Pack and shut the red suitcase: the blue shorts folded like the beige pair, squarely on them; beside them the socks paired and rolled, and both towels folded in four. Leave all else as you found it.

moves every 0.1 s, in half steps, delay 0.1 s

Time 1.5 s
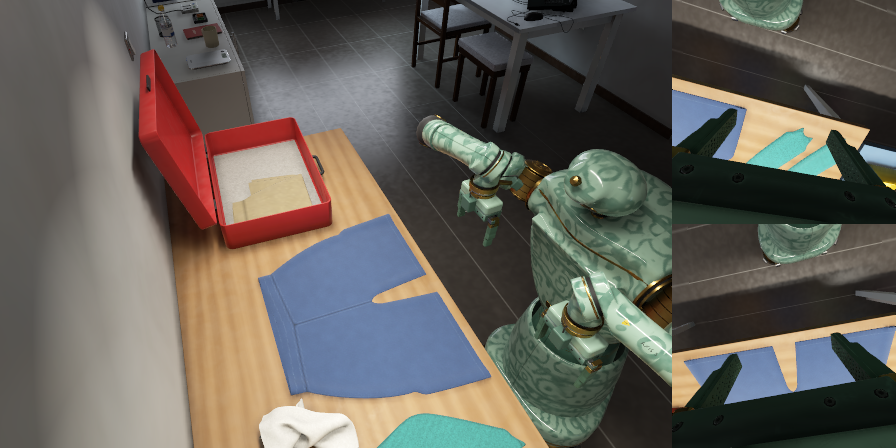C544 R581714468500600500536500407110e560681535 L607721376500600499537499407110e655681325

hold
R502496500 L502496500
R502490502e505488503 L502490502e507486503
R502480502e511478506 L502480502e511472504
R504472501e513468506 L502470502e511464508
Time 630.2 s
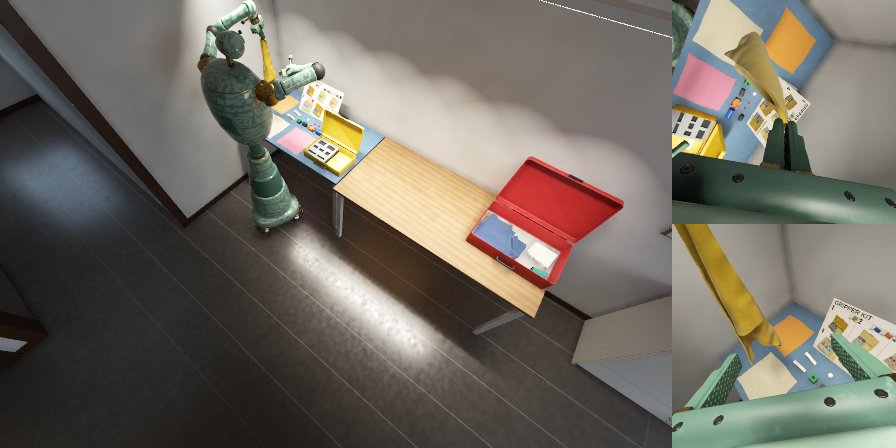C559 R417792750472550582595500532110e477736655 L375756790518594529528467590003e301736762

L516486478506522507500
L518488477505522509500
L518488479503520508500
L510492487502512505500
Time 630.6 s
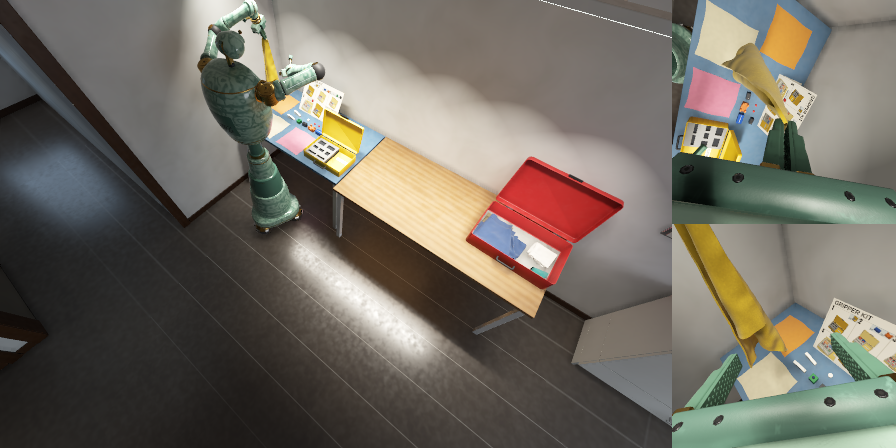C559 R417792750472550582595500532110e477736655 L379754786518594529544466583003e305734762

L502496494502506501500
hold
hold
hold
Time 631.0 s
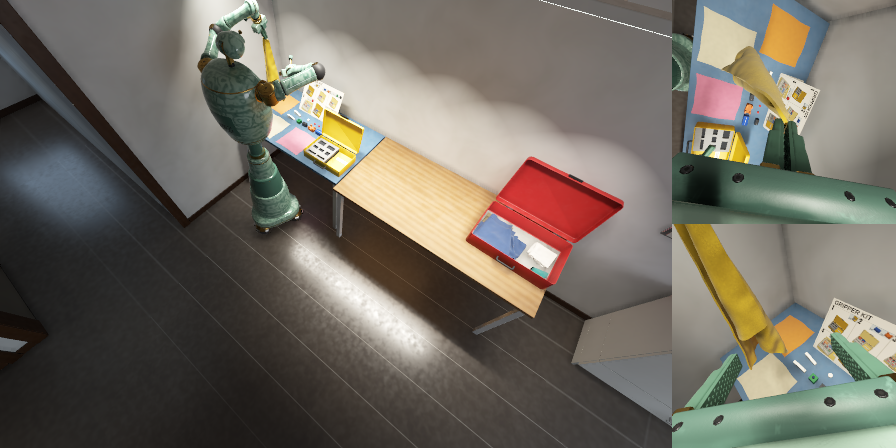C559 R417792750472550582595500532110e477736655 L380753785518594529549466580003e306734762

L501500498
hold
hold
hold
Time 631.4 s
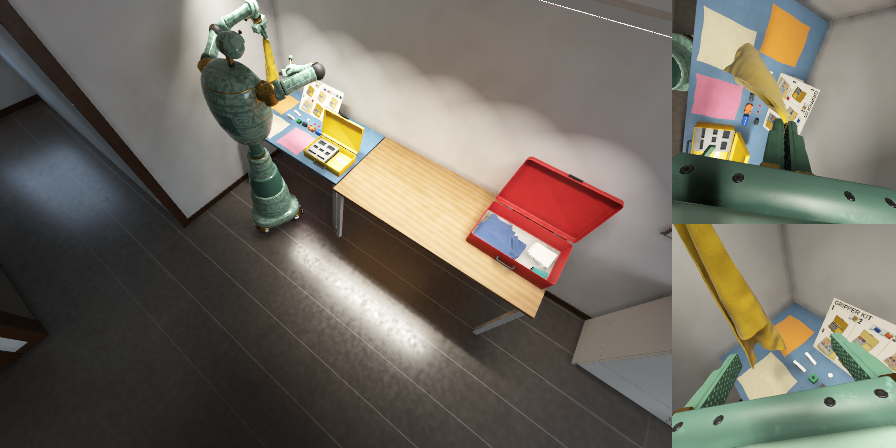C559 R417792750472550582595500532110e477736655 L380753785518594529549466580003e306734762

hold
hold
hold
hold
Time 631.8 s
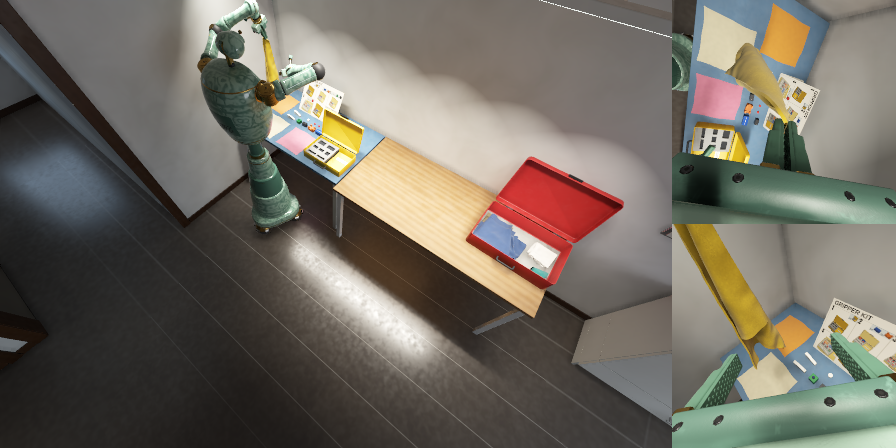C559 R417792750472550582595500532110e477736655 L380753785518594529549466580003e306734762

hold
hold
hold
B499498499
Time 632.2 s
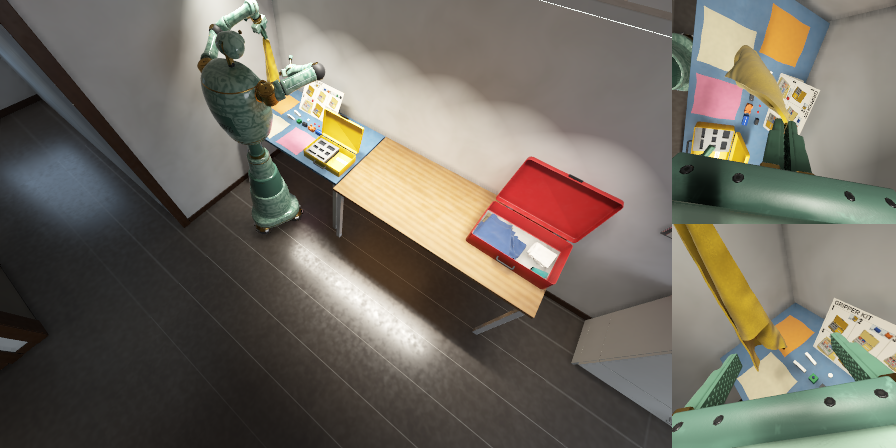C559 R417792750472550582595500532110e477736655 L380753785518594529549466580003e306734762

B495494498
B491489497
B486483496
B482478495
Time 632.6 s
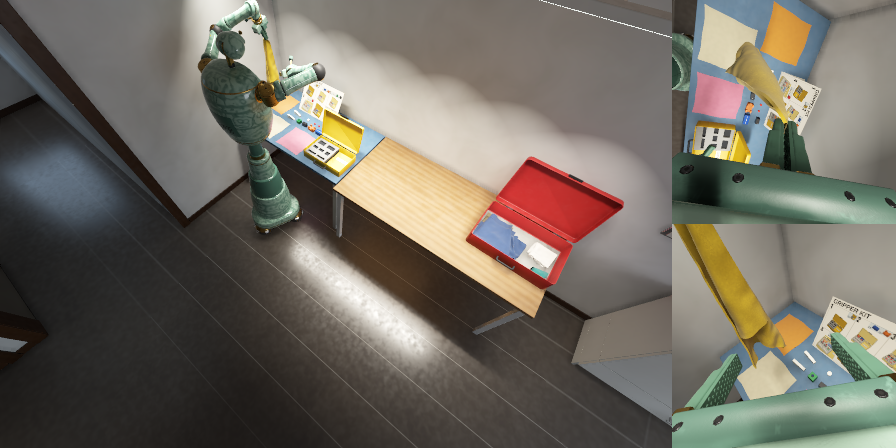C559 R418792747473550582595500531110e478736651 L382754783518594529550466580003e308734759

B478474493
B475470492
B472467491
B471466491
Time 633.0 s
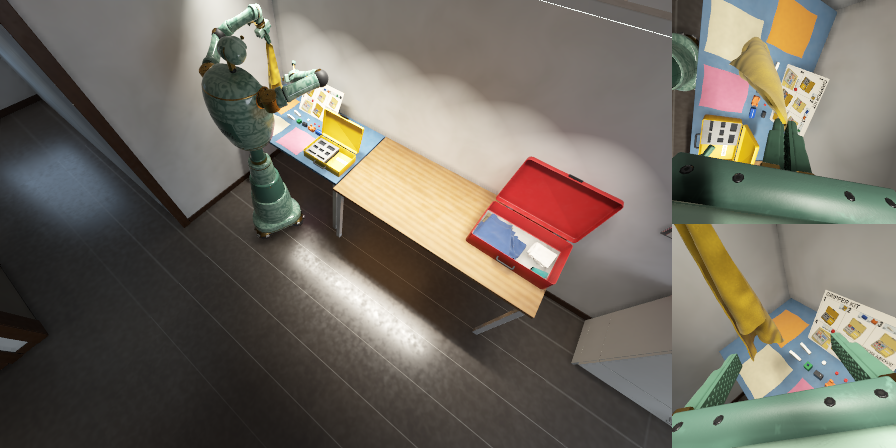C559 R425792732474550583596500529110e482736635 L389753768519594528551466579003e314734746

B471465491
B471465491
B471466491
B473468491
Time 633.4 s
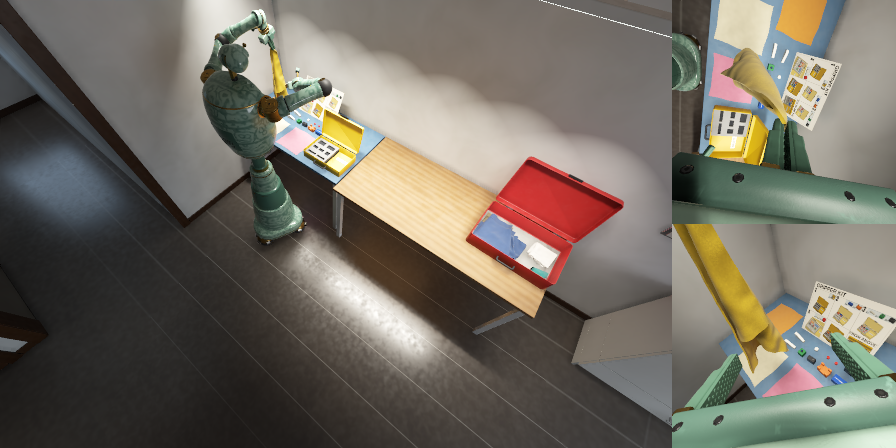C559 R433792711477550583596500527110e488736613 L398753748520594528553466577003e323734729

B476471492
B480475493
B483480495
B487485496
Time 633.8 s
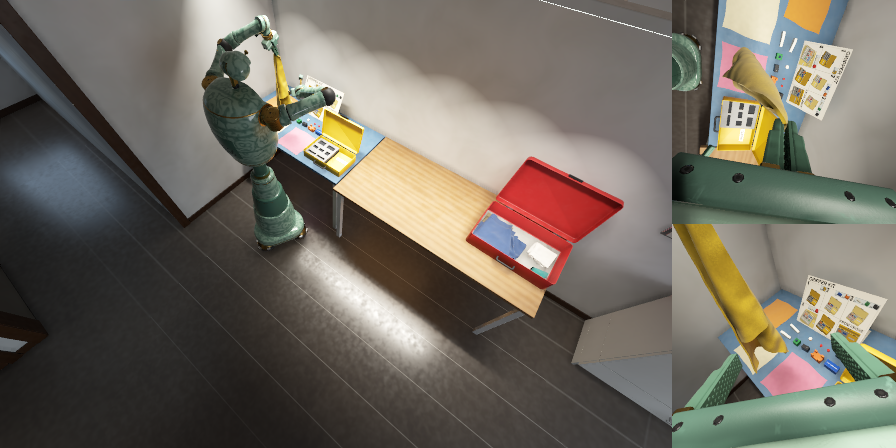C559 R440791693479550584597500524110e492736595 L406753731520594528555466576003e330734714

B492491497
R497500503 B497496499
B500497500
B501494500
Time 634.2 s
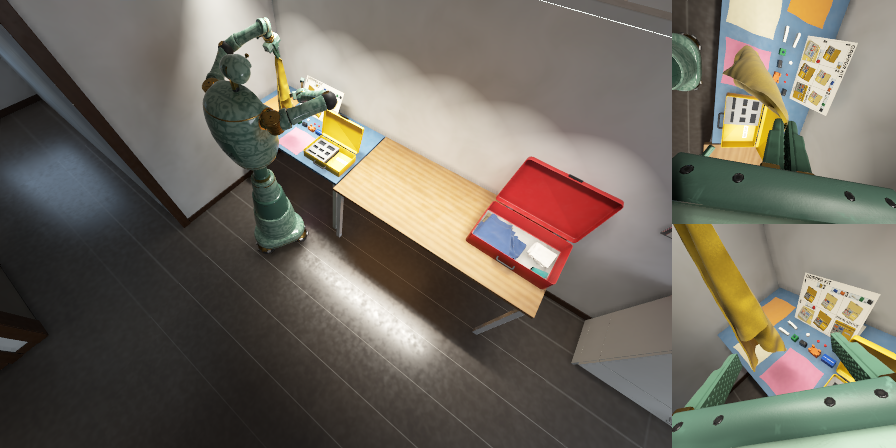C559 R442791687479550584597500524110e494736588 L408753725521594528556466576003e332734709

B500491500
B500487500
B500483500
B501479501
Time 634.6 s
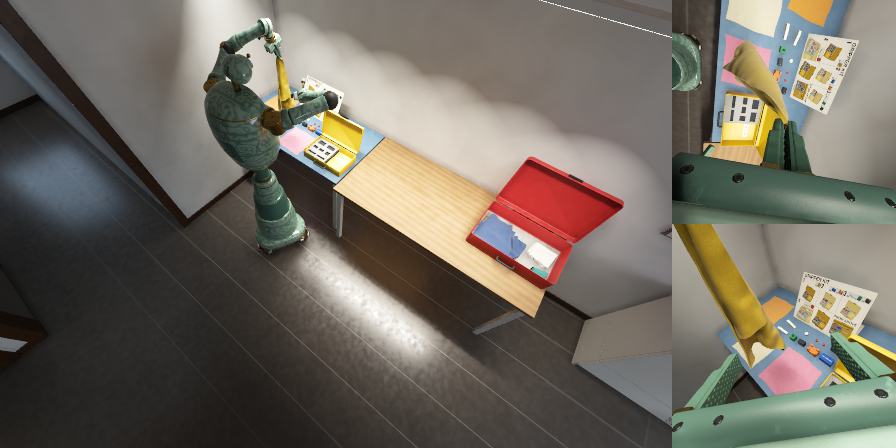C559 R445792685479550584597500524110e497736586 L411753724521594527556466576003e336734707

B501476501
B500472500
B500469500
B501466500
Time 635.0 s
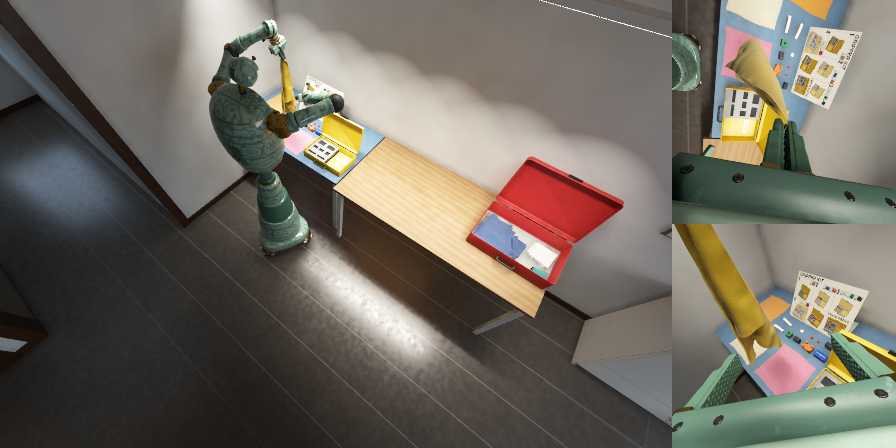C559 R453792680479550584597500524110e505736580 L419753718521594527556466576003e344734701

B501462500
B500459500
B500456500
B501454500
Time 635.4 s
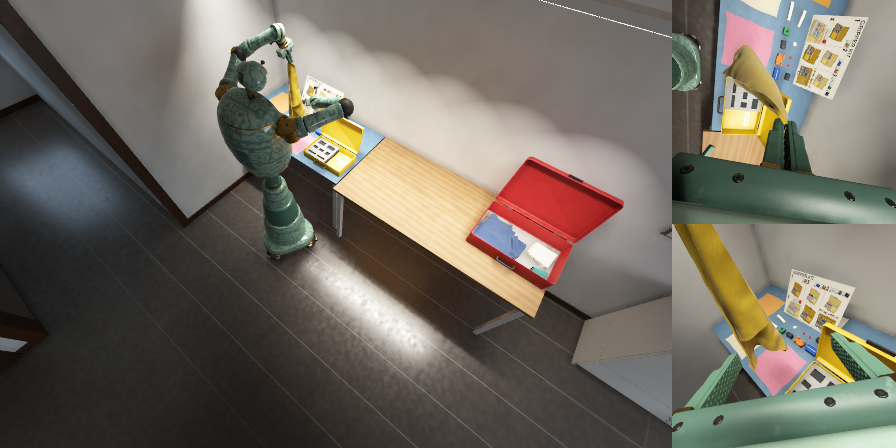C559 R466792670479550584597500524110e518736571 L432753708521594527556466576003e357734691

B501452501
B501450501
B501448500
B500446500
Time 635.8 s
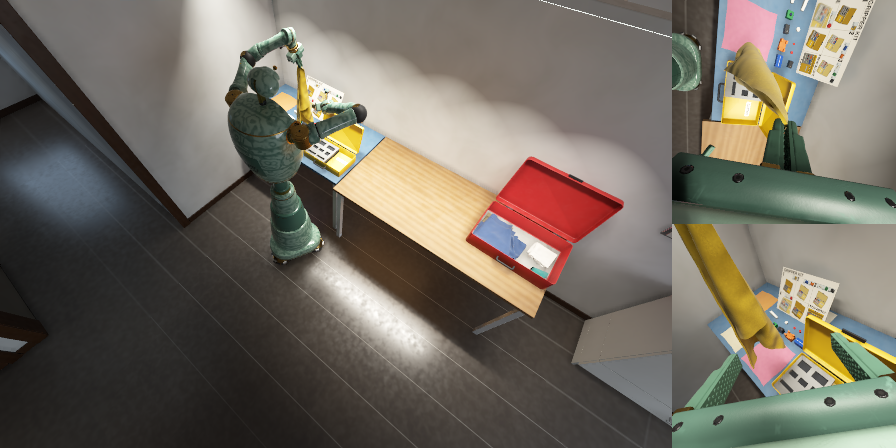C559 R483792658479550584597500524110e535736559 L449753696521594527556466576003e374734679

B500444500
B501444500
B501443500
B501442501
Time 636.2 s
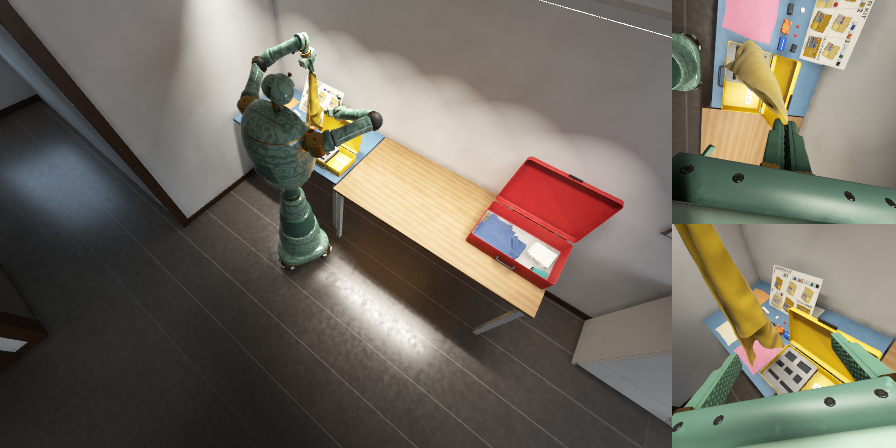C559 R502792644479550584597500524110e554736545 L469753682520594527556466576003e393734666

B501441501
B501441500
B501441500
B500441500
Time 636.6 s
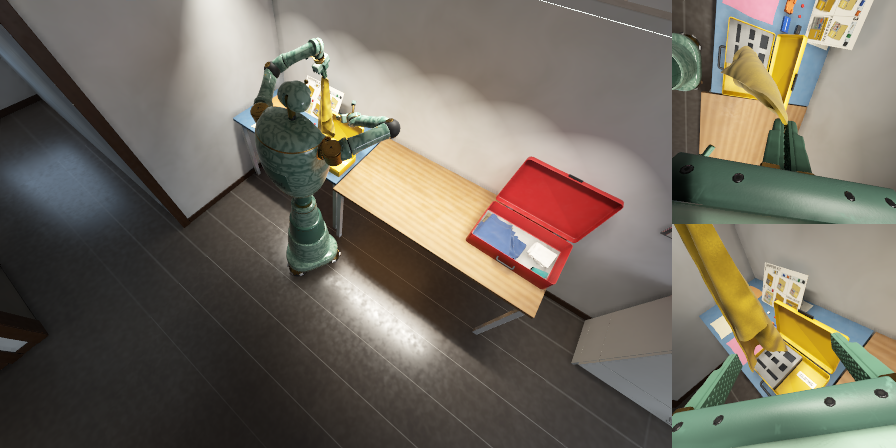C559 R523792630479550584597500524110e575736531 L489753668520594527555466576003e413734651

B500443500
B501444501
B501444501
B501445500
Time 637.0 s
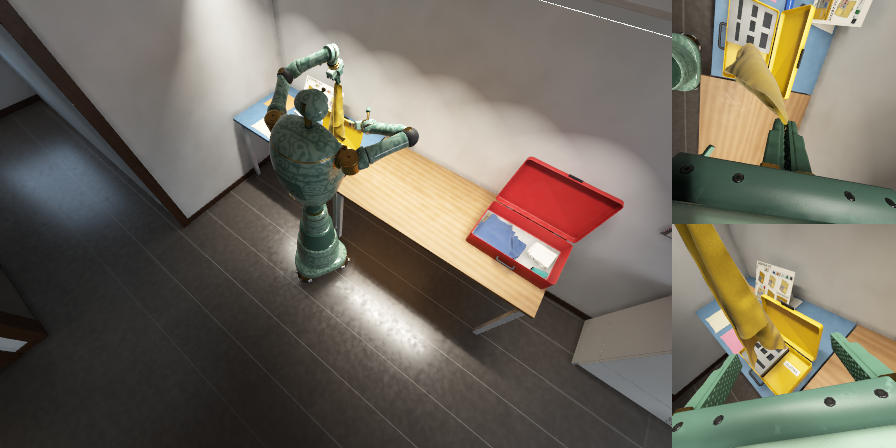C559 R543792615479550584597500524110e595736516 L509753653520594528555466576003e433734637

B501447500
B501449500
B500452500
B500454500
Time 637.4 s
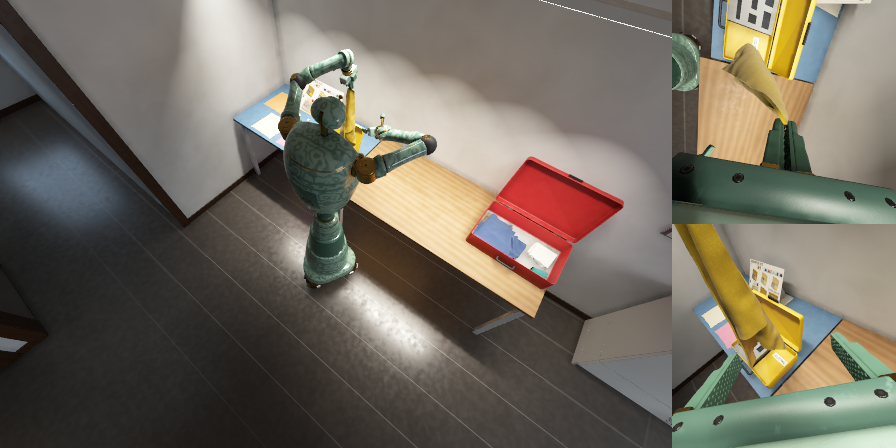C559 R562792602479550584597500524110e614736503 L528753640520594528555466576003e452734623

B501456501
B501459501
B500461500
B500464500
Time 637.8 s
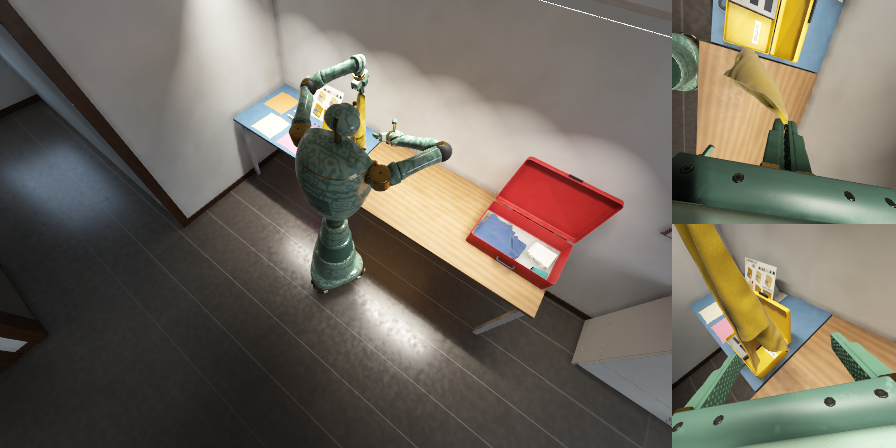C559 R577792591479550584597500524110e630736493 L543753629520594528555466576003e468734612

B501468500
B501471500
B500474500
B500479500
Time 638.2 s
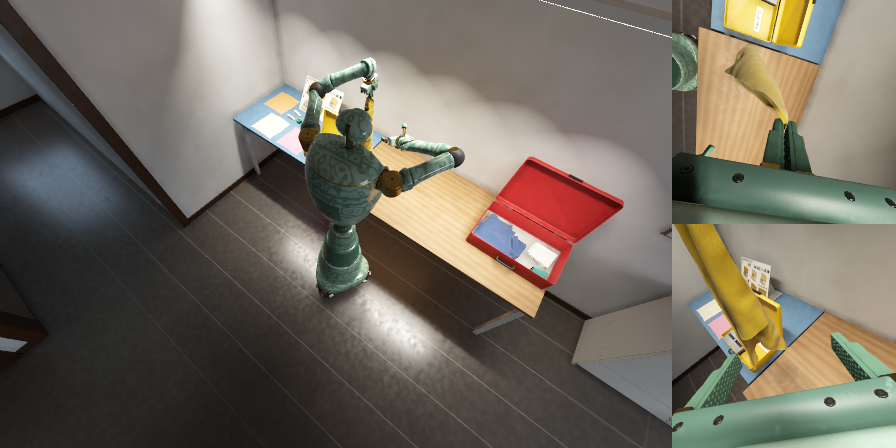C559 R589792583479550584597500524110e641736484 L555753621520594528555466576003e479734604

B500482500
B500485500
B500489500
B500494500
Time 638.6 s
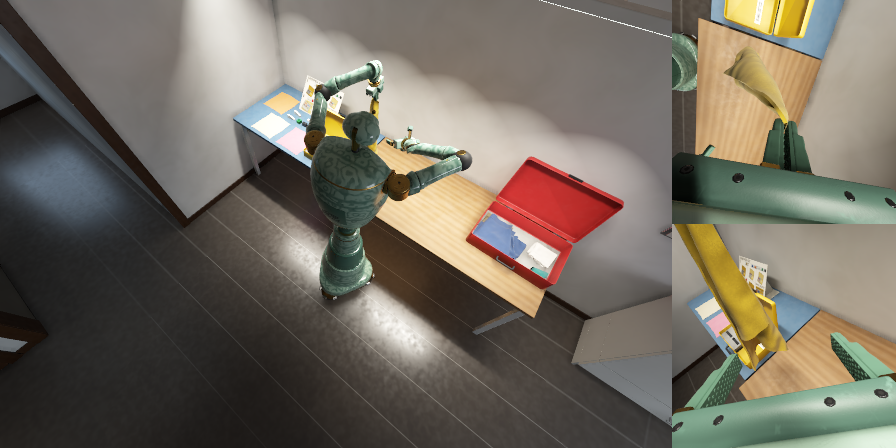C559 R596792578479550584597500524110e648736479 L562753616520594528555466576003e486734599

hold
hold
hold
hold
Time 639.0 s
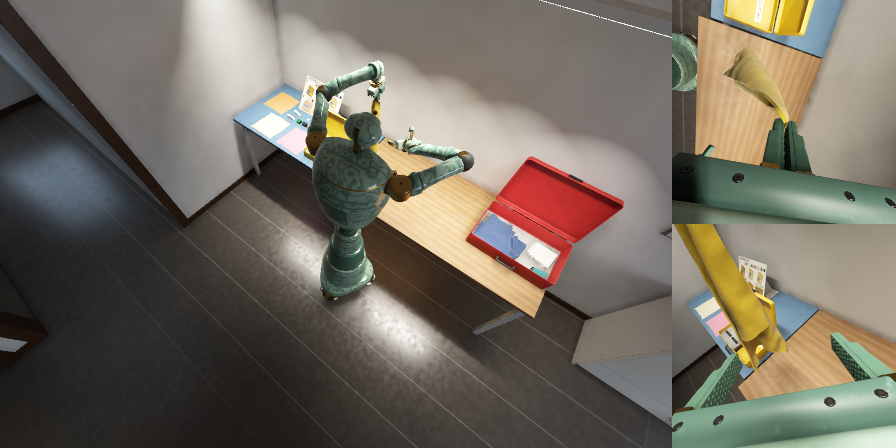C559 R597792578479550584597500524110e649736479 L563753615520594528555466576003e487734598

hold
hold
hold
hold
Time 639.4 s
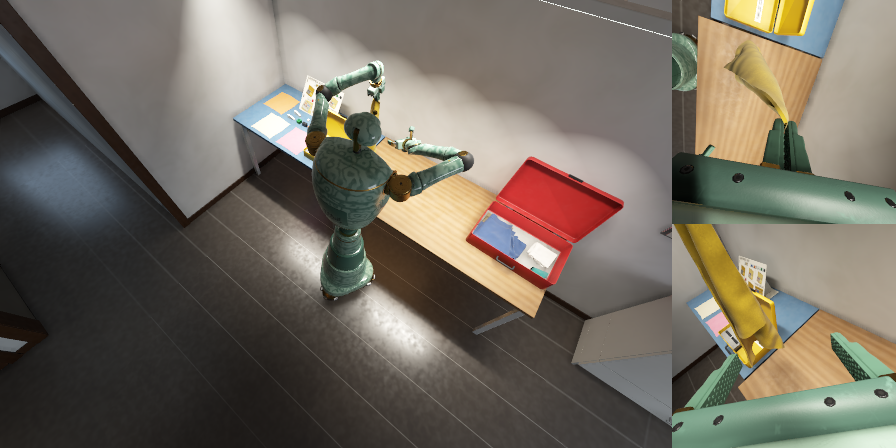C559 R597792577479550584597500524110e649736479 L563753615520594528555466576003e487734598

hold
R501504498 L501504498
R501516498e499514502 L501516498e494504498
R500530500e498524504 L500530500e491512496
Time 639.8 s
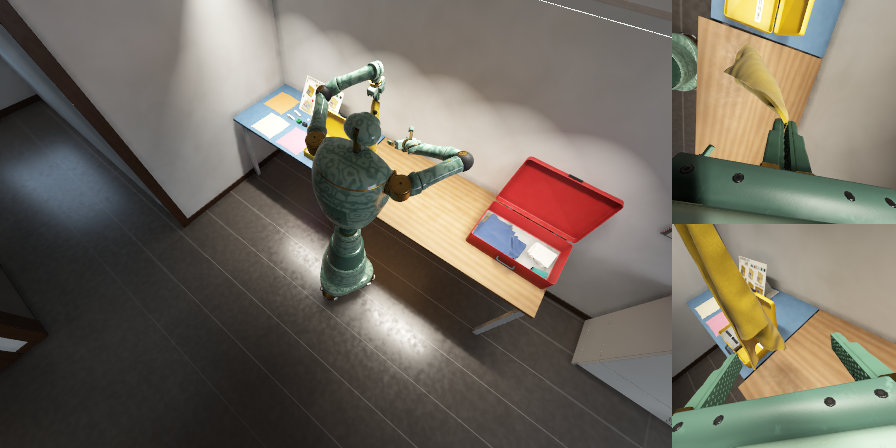C559 R597792578479550584597500524110e649736479 L563754615520594528555466576003e487734598

R498542499e498536504 L497540501e492524499
R498548499e501546503 L497548501e491532501
R500552500e503548503 L500552500e493536501
R500544500e501542503 L501542498e497534501
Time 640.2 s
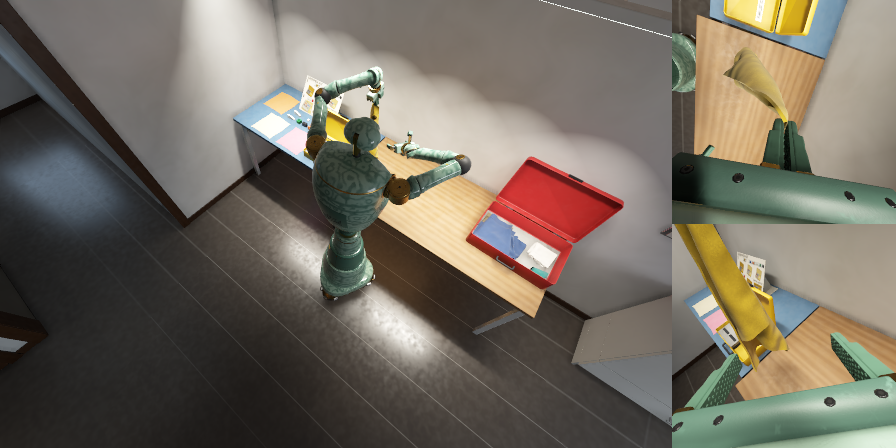C559 R597801578479550584597500524110e649744479 L563762616520594528555466576003e485739598

R500536500e501536503 L501536498e498532499
R499538497e502538501 L499538497e497536501
R499542497e501540503 L498540499e497536501
R500542500e501540503 L498540499e497536501
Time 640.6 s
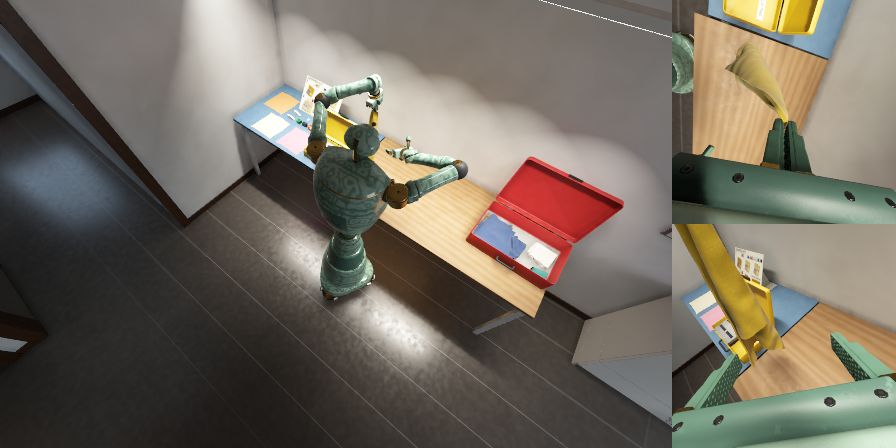C559 R597810578479550584597500524110e650753480 L563772616520594527555466576003e485747598

R500544500e503544503 L500544500e499540502
R498542499e503542503 L500542500e499538502
R498540499e503540503 L500540500e499536502
R499540497e503540503 L499540497e499536502
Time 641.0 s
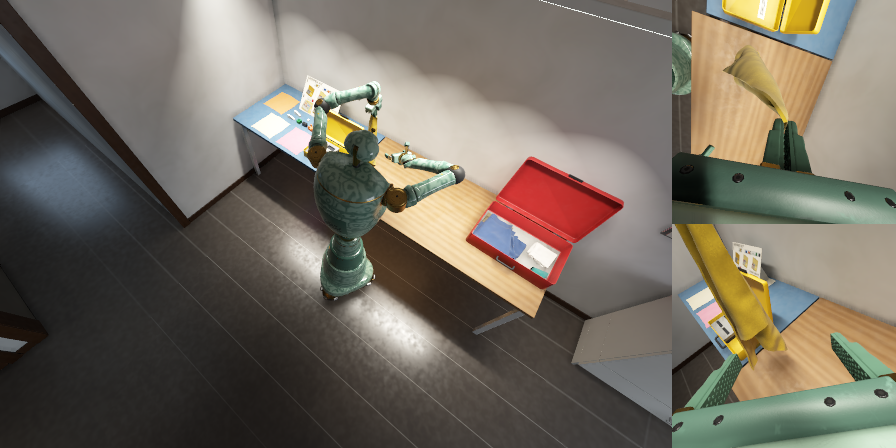C559 R597820578479550584597500524110e650762481 L563781616520594527555466576003e484755599

R501540498e504540502 L499540497e498538504
R500540500e503538503 L498538499e498536504
R500532500e503532503 L498532499e497530501
R498522499e502524501 L499522497e498522499
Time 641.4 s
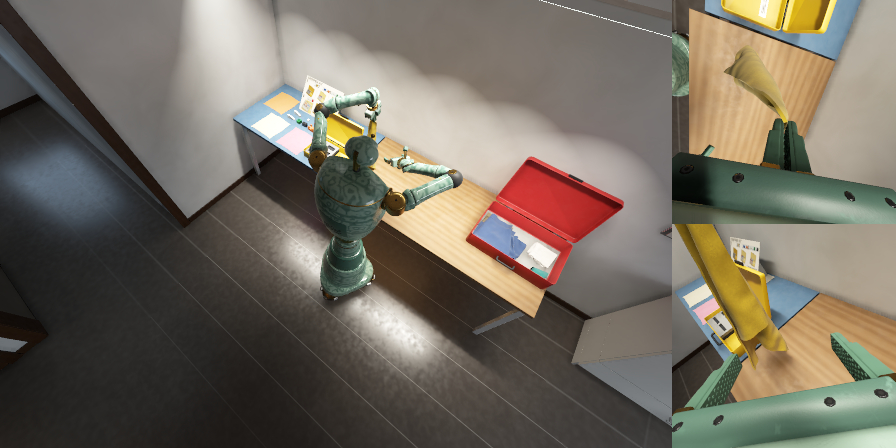C559 R597829578479550584597500524110e651770481 L563790616520594528555466576003e484763599

R499508497e501510498 L499508497
Re501502498
hold
hold
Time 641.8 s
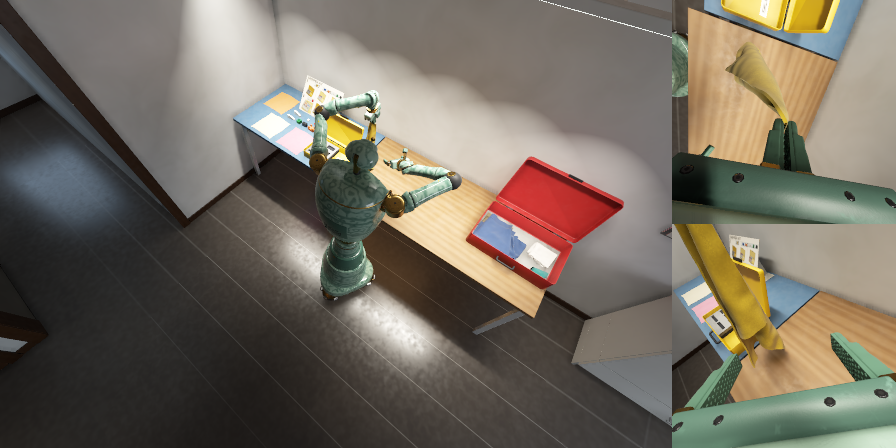C559 R597831577479550584597500524110e651773481 L563793616520594527555466576003e484766599

hold
hold
hold
hold
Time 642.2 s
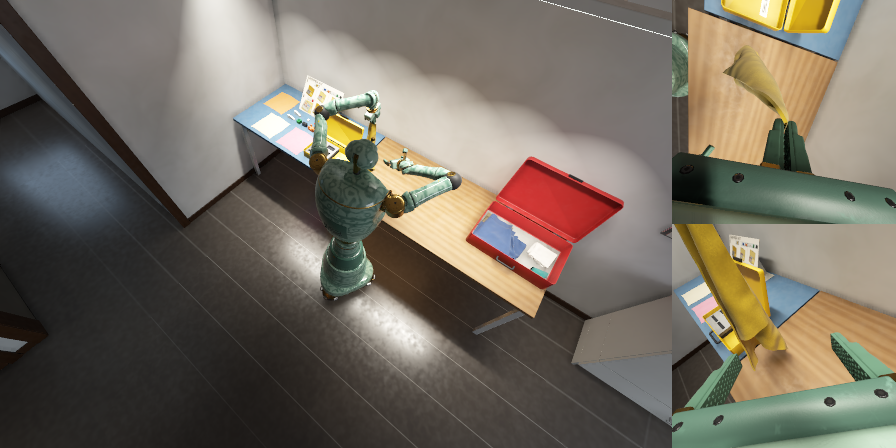C559 R597831578479550584597500524110e651773481 L563793616520594527555466576003e484766599

hold
hold
hold
hold
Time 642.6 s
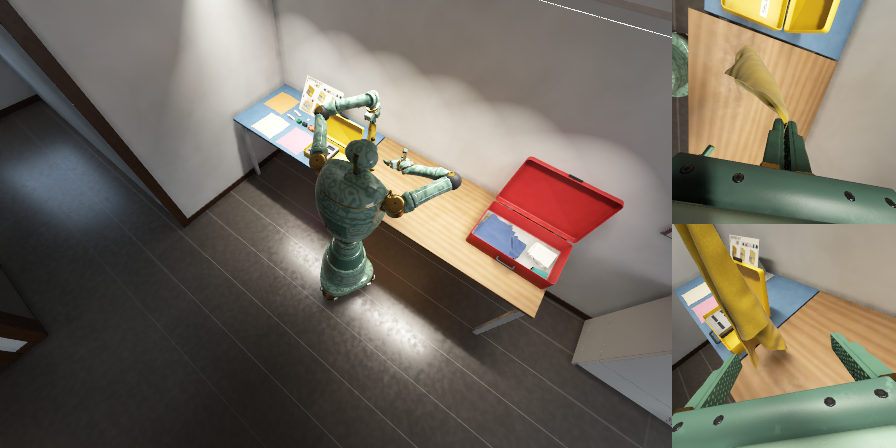C559 R597831578479550584597500524110e651773481 L563793616520594527555466576003e484766599

hold
hold
hold
hold
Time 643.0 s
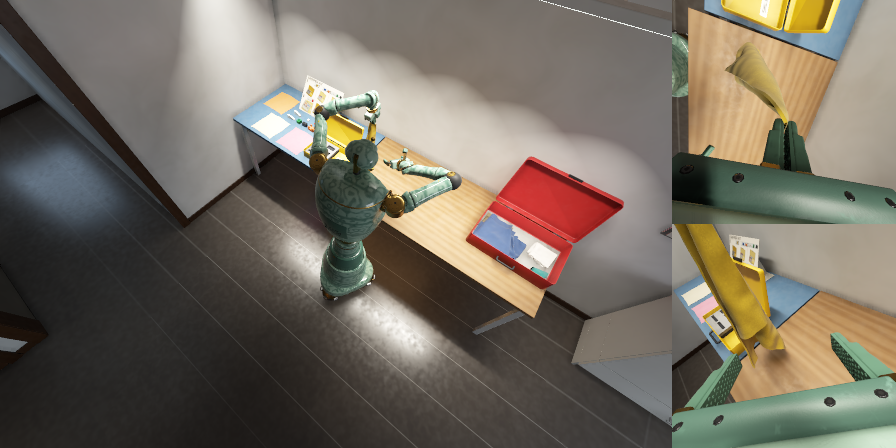C559 R597831578479550584597500524110e651773481 L563793616520594527555466576003e484766599

hold
hold
hold
hold
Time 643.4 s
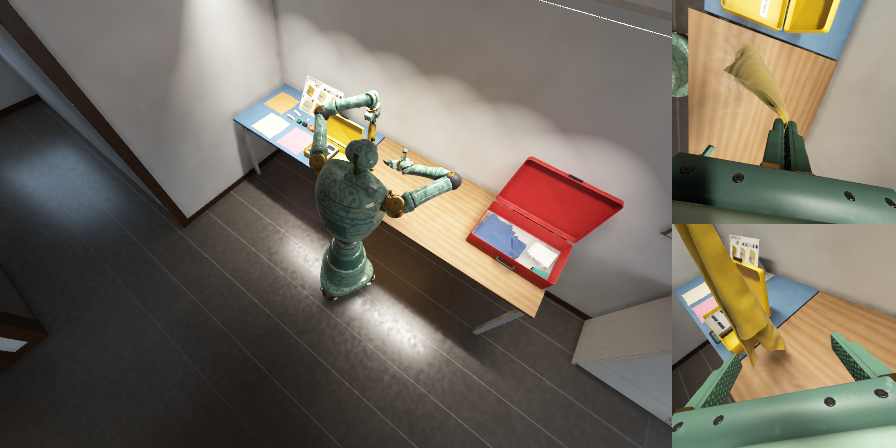C559 R597832578479550584597500524110e651773481 L563793616520594527555466576003e484766599

hold
hold
hold
R501506498494508508500
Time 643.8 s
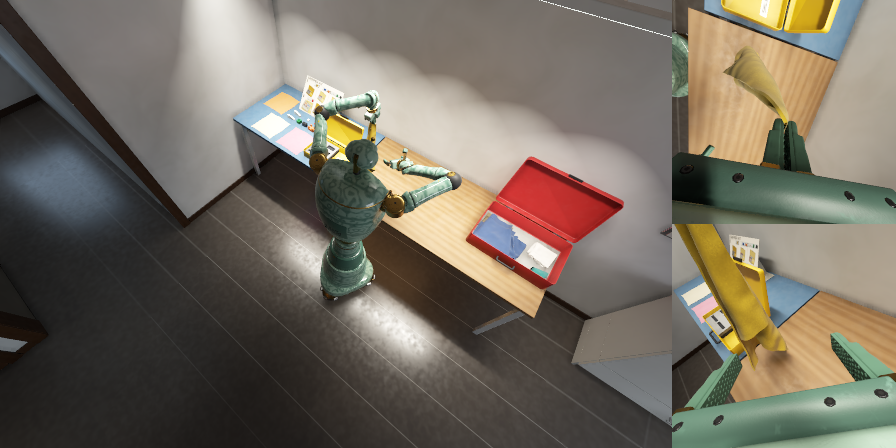C559 R597832578479550584597500524110e651773481 L563793616520594527555466576003e484766599

R502514496488514519500
R502518496486516522500
R503518497486518522496
R502516494484518522500
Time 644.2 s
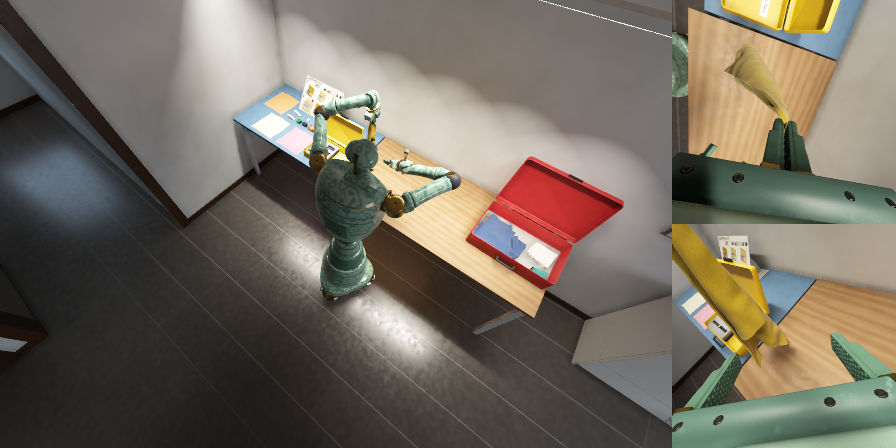C559 R597834577480554582598514514110e651774482 L563793616520594527555466576003e484766599

R502516494484518522495
R502516496486516522505
R502516496487516520500
R502516496485518520500
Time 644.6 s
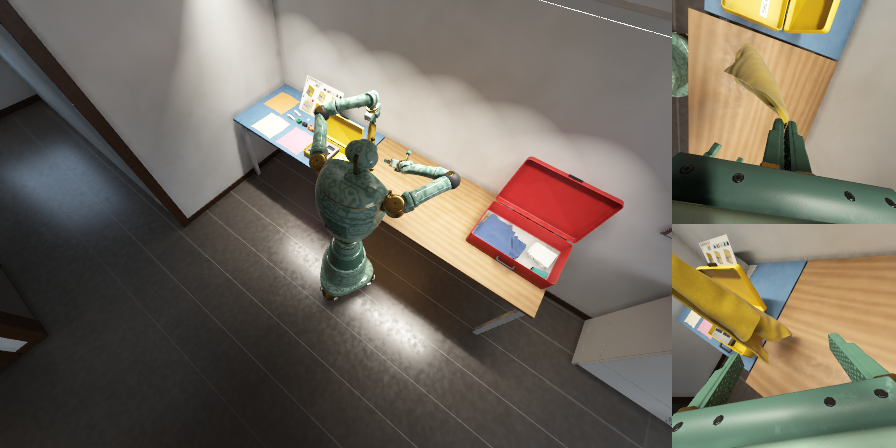C559 R598838577481560578595532499105e650774483 L563793616520594527555466576003e484766599

R502516496484518522497
R502516496486516522500
R502516494486516522500
R502516494484518522500
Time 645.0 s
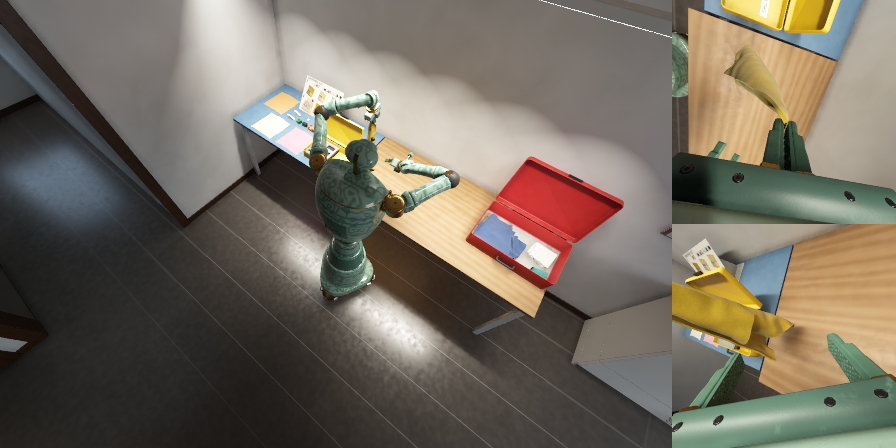C559 R598842576480565573587546483102e650774484 L563793616520594527555466576003e484766599

R502516496485518520500
R500516496487516520500
R500516496486516522496
R498516495486518522500
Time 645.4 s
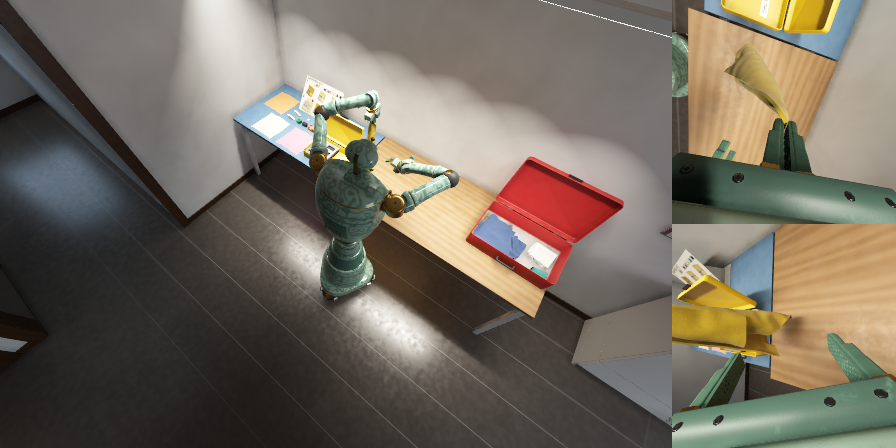C559 R599845575478570568576556467100e650775486 L563793616520594527555466576003e484766599

R494518493488518523500
R492520494488518523500
R493520495488518523497
R493520495489518521507
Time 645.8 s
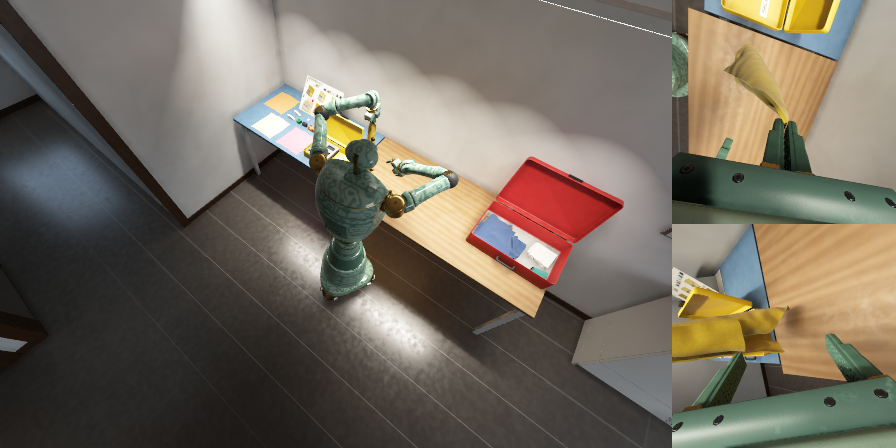C559 R598850574474572564560564452095e650777486 L563793616520594527555466576003e484766599

R492520494491518522500
R492518494490518524500
R492518494488518523500
R491518496488518523500
